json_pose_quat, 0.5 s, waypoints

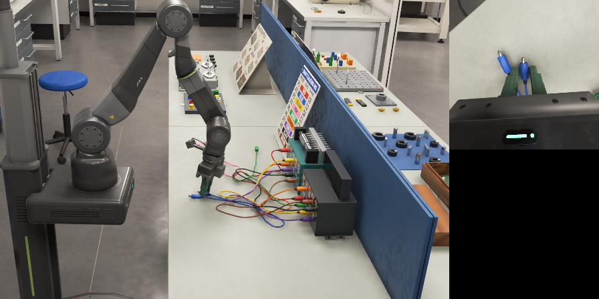R 417 8 875, -17 7 -98, 41 91 0, 19. Base. Camera 420 -1662 1786, 3 91 -41, 100 -2 3
{"arm": {"position": [0.417, 0.008, 0.875], "rotation": [0.091, -0.208, -0.974, -0.017], "gripper": 0.019}, "base": [0.000, 0.000, 0.000]}

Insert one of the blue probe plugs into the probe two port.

{"arm": {"position": [0.416, 0.008, 0.875], "gripper": 0.000}}
